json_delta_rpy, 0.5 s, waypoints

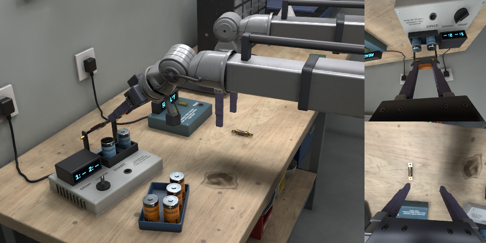R 672 -64 87, 0 0 -100, 0 100 0, 80. L 833 179 170, 75 -13 -65, 17 99 0, 36. Camera 286 840 597, 44 -76 -47, -87 -49 -3

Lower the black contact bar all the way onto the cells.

{"right": {"position": {"x": 0.2, "y": 0.2, "z": -0.2}}, "left": {"position": {"x": -16.4, "y": 2.9, "z": -42.6}, "rotation": {"roll": 2.9, "pitch": 15.0, "yaw": 0.7}, "grip": 0.37}}
